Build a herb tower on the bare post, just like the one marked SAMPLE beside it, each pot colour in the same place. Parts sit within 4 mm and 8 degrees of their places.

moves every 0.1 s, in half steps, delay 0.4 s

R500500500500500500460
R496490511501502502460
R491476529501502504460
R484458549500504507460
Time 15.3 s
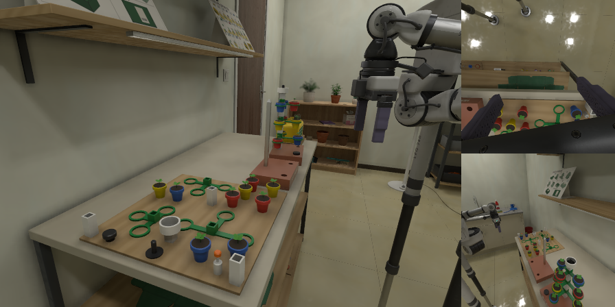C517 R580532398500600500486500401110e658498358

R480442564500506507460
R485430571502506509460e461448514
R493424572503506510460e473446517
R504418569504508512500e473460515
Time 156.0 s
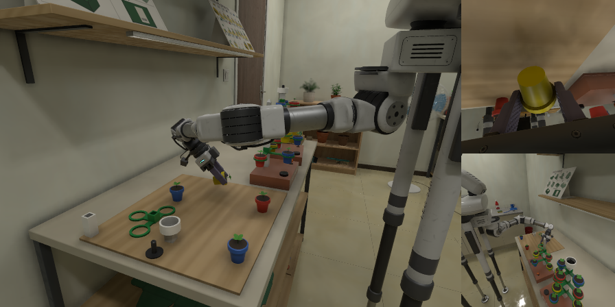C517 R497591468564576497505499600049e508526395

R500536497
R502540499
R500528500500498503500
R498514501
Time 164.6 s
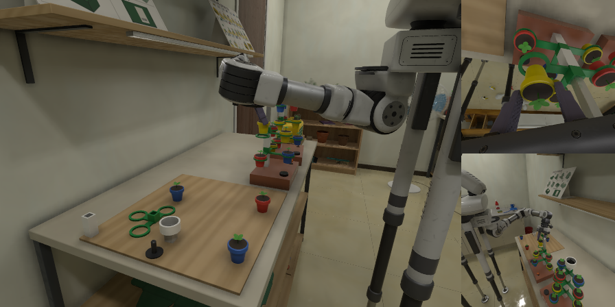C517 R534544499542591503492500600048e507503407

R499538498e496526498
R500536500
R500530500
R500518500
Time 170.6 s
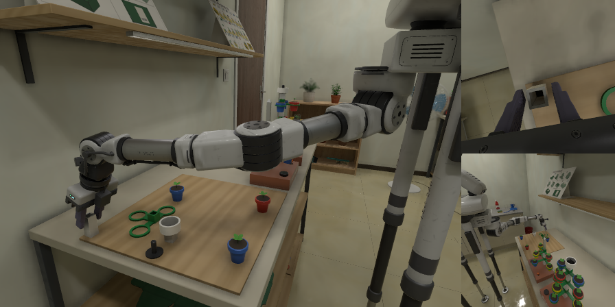C517 R406594404466593516544500590040e515533378

hold
hold
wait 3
R501486502
R503462500
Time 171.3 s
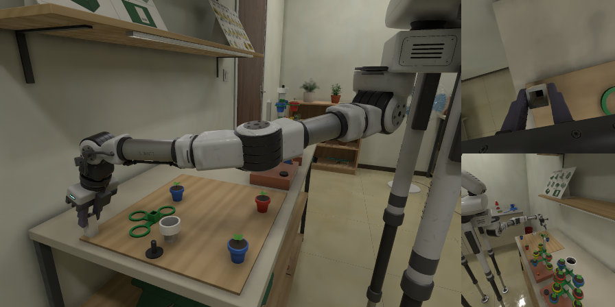C517 R406594404466593516544500590025e515533377

R516442511
R538436531
R559438553e529476449
R571440562
R576444566502498499500
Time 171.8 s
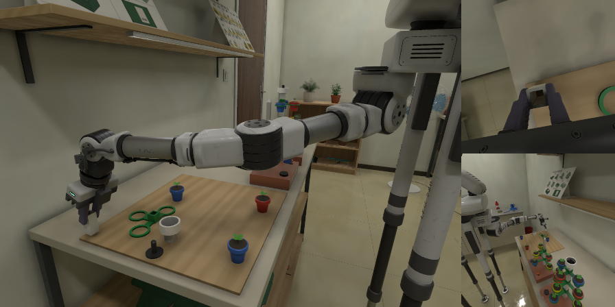C517 R407589404466592516544500590025e516530375

R579448566
R580450568
R578450569
R578450569
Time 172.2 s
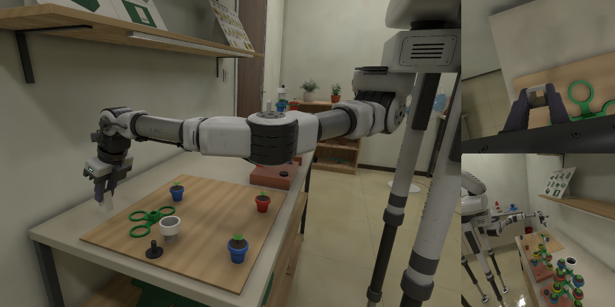C517 R419576415465592516543501590025e522524365

R579452571
R581452569
R581454569
R580452568
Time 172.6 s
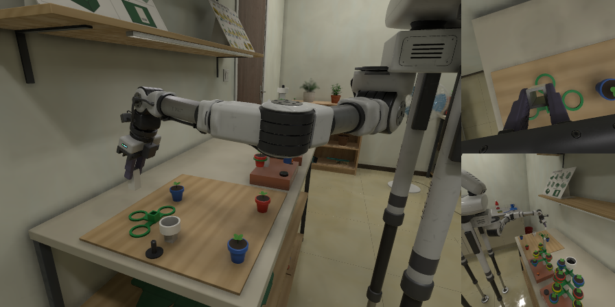C517 R433568426465592516543500591025e525520361

R578454569502498499500
R578454569
R579454571e486470525
R581454569499500498500e483472530
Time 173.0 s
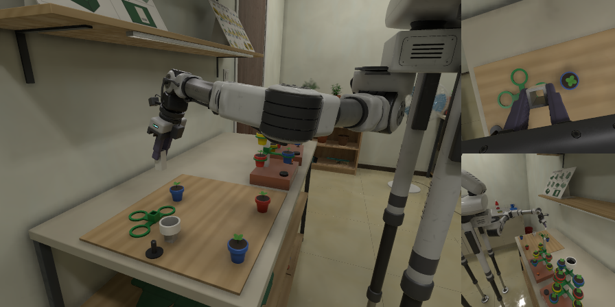C517 R452557442465592516543500590025e526511360

R580456568e483464535
R578454569e483458540
R578454569500498500500e482458546
R580452568
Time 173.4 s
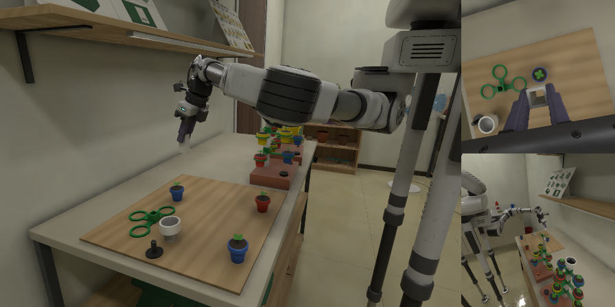C517 R466549454465592516542500591025e524506363

R580450568
R577448567
R576446566
R576446566e488456568
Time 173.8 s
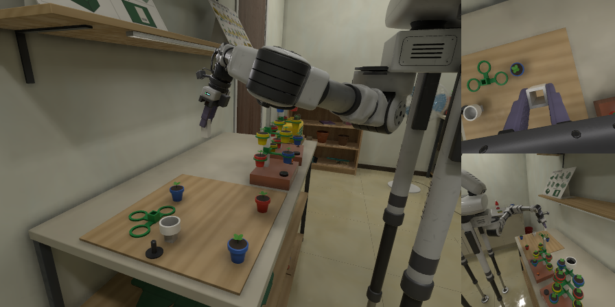C517 R484538469465593515541500591025e520496374

R576446566502498499500e478480578
R577448567e480482584
R577450567e491468586
R579452566e504452586
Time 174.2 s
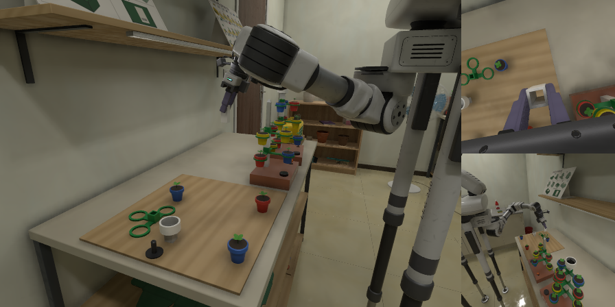C517 R498529481465593515541501591025e518489383

R580456568500498500500e500468594
R581464569e497486604
R583474573e507482604
R576486566e515476588
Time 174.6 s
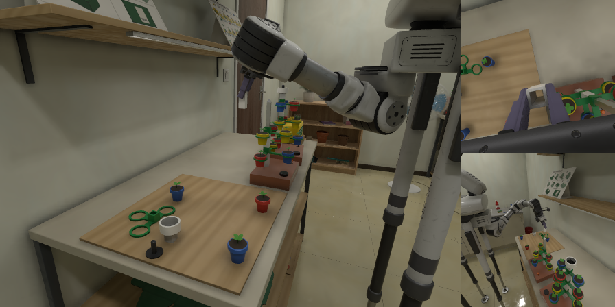C517 R516517496465593515540500592025e515480404

R562496554
R541502535
hold
R502502503
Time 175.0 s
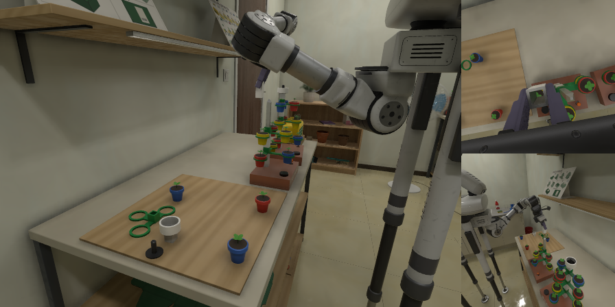C517 R530511509465593514539500592025e515477419

hold
hold
hold
R500516500
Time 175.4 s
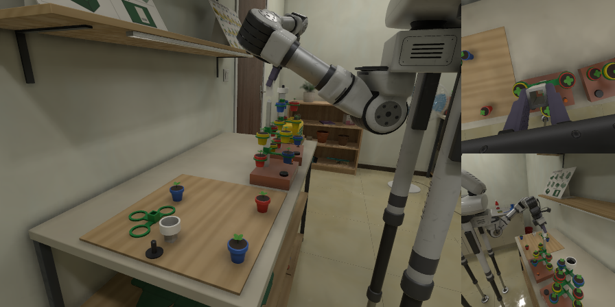C517 R540510516465593515539500592025e518474429

R500532500498500501500
R498542501
R500546500
R500566500
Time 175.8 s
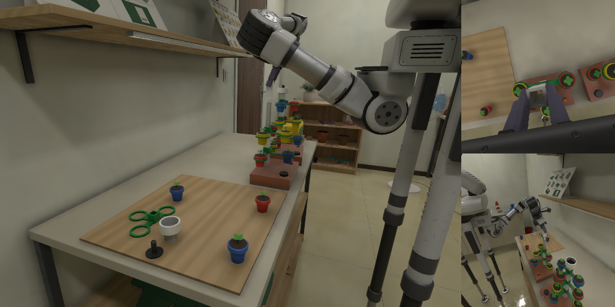C517 R539511516465593515539500592025e518474429

R500584500
R500594500
R500586500
R500566500e486532505
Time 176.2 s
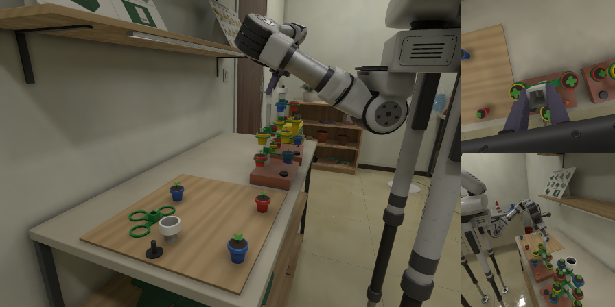C517 R539520516465593514539501592025e517476430

R500542500
R500520500
R500506500
hold
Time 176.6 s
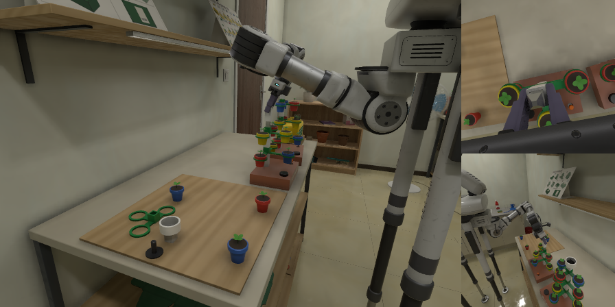C517 R539537517465593514539501592025e514482430

hold
R500500500500500500515
hold
hold
hold
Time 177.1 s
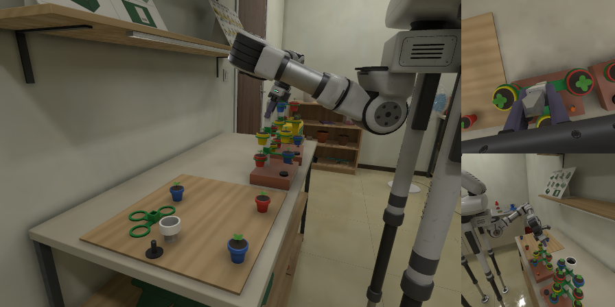C517 R539541517465593514539501592025e513485431

hold
hold
R506486498
R514462495
R523432488502500499500
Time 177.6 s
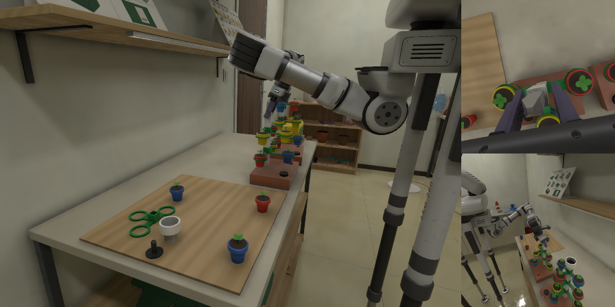C517 R539541517465593514539501592040e513485431

R528410477500500497500
R520404463499500496500
R503414443496500495500e504480452
R475442426495500494500
R450478415496500491500
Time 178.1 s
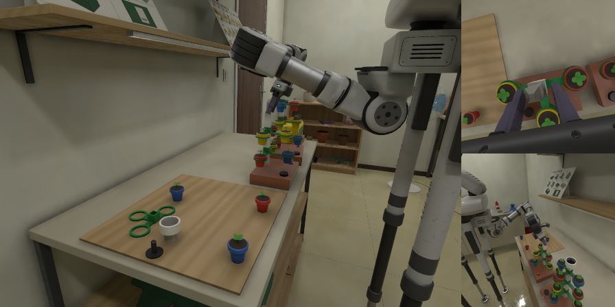C517 R542534515465593514539500592040e514482430

R433510413496500491500
R425530419497500492500
R424542424495500494500
R423550430495500494500e508540402
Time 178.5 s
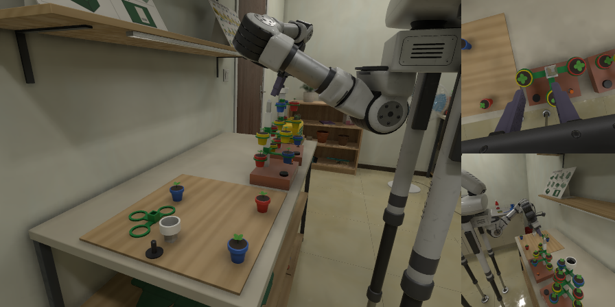C517 R543517505468594513539500592040e515478420

R424556431495500494500e514536405
R424560434498500494500
R424562437498500494500
R425564439496500495500
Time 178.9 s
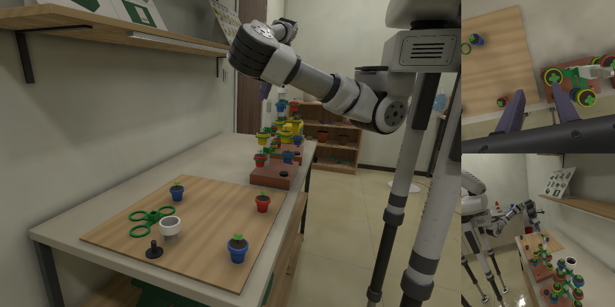C517 R528522488474596511539500592040e512488400

R425564439495500494500
R426564440497500492500
R425564439496500491500
R426562437493500488500
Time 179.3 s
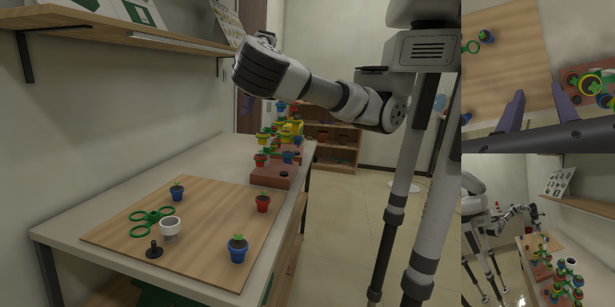C517 R513534475479597509539500592040e515498382

R426560437493500488500
R424560437496500488500
R424558437496500491500
R422558435497500492500
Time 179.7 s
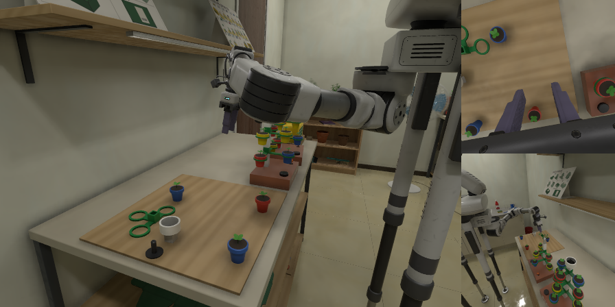C517 R497547463484598507540500592040e519508371

R422556438496500495500e504536489
R421556437498500497500e504532492
R422556438498500497500
R421556437498500497500
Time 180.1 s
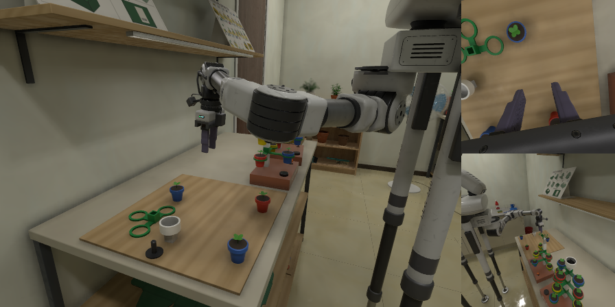C517 R482559450493600503540500592040e521516366

R421554437498500497500
R421554437
R428548443499500498500
R442538456499500498500
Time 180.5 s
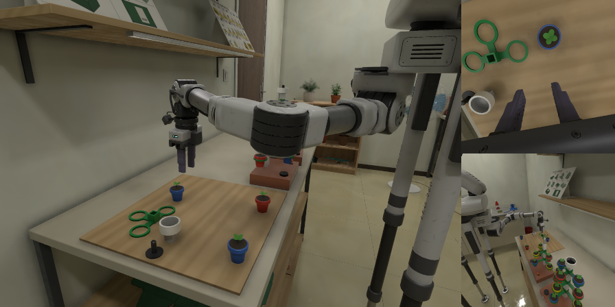C517 R466571437497600502540500592040e522522364

R461524471
R482510486
hold
hold
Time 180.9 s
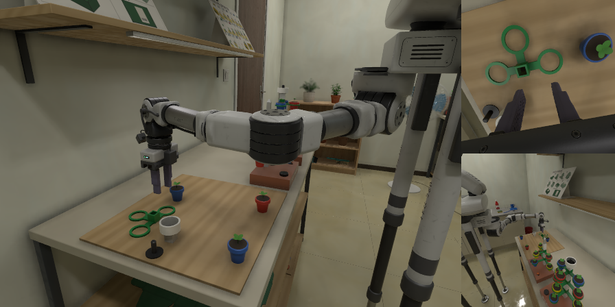C517 R450582424500600501540499592040e521526367

hold
hold
R500518503
R498538504
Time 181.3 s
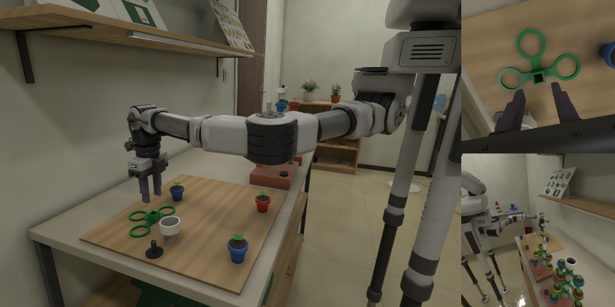C517 R445585420500600500540500592040e520527368

R500560503
R500568500
R500564500
R500550500
R500528500
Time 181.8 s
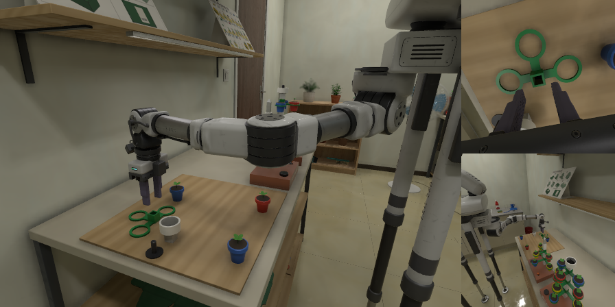C517 R445588421500600500540500592040e519528369

hold
hold
R500500500
R500500500500500500480
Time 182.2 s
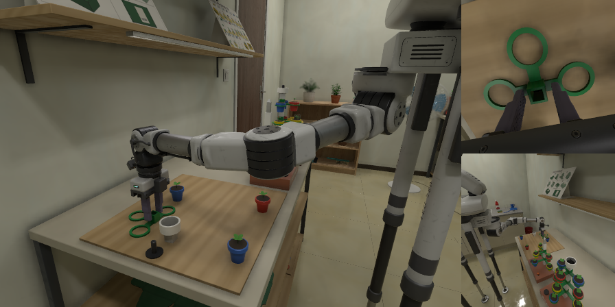C517 R445601421500600500540500592040e520535370

hold
hold
hold
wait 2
R500496500
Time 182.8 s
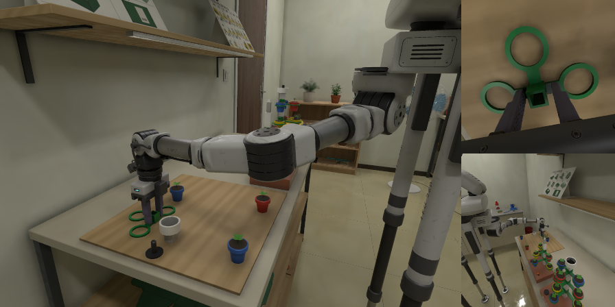C517 R445602421500600500540500592040e520535370

R500476500500502500495
R501454502500506500500
R510444510500520500500
R521446519500532500500e501482494
R527450527500540500500e502482493
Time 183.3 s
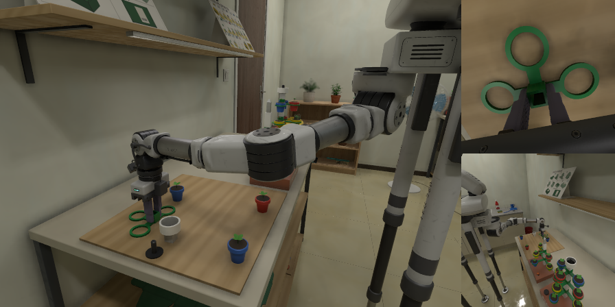C517 R445602421500600500540500592025e520535370

R531452532500540500500
R536454535500540500500
R539454539500540500500
R539454539499540498500
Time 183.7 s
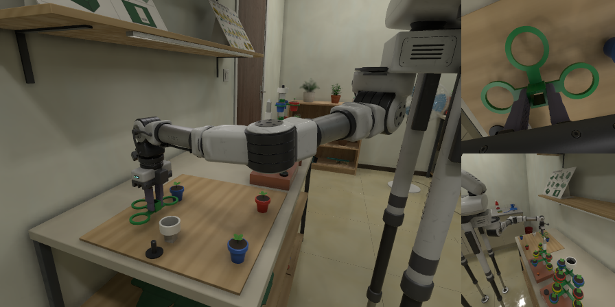C517 R447592423499600500551500586025e520530368

R540454540499542498500
R541454542502542499500
R542454544502540499500
R541454542500540500500
